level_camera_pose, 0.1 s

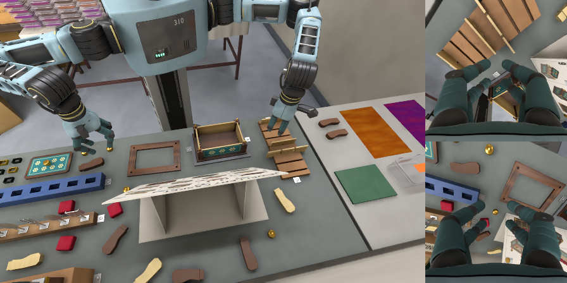R -353 509 347, 0 100 0, 88 0 48, 33, tips 19 -25 131, 19 25 131, -19 25 131, -19 -25 131. L 224 552 443, -2 100 0, -49 0 -87, 16, tips 18 16 131, 19 -16 131, -19 -16 131, -19 16 131. Base. Camera 691, 0 82 57, 100 1 0
R412627337500600500588500548033t500500500i500500500m500500500r500500500 L556638361498600500451500413016t500500500i500500500m500500500r500500500 B500500500

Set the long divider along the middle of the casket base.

Ri500501500m500499499 L573643356500600500499500400017
